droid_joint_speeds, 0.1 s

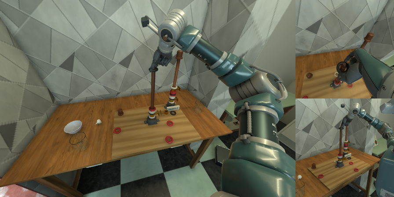R joints 114 60 -80 99 -110 95 -90, 586 -285 439, 32 27 -91, 67 -75 1, 29, tips 17 17 124, 14 77 125, 6 45 63, -10 43 56, -22 42 51. Torso joints 672. Base. Head -25 35. Camera 133 -41 610, 74 -34 -58, -42 -91 0

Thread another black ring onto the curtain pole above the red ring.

[-0.38, 0.24, -0.11, 0.39, -0.23, -0.33, 0.27, 0.85, 0.000, 0.000, 0.000, 0.000, 0.000, 0.000, 0.000, 0.000, 0.000, 0.000, 0.000, 0.000, 0.000, 0.000, 0.000, 0.000, 0.000, 0.000, 0.00, 0.00, 0.00]
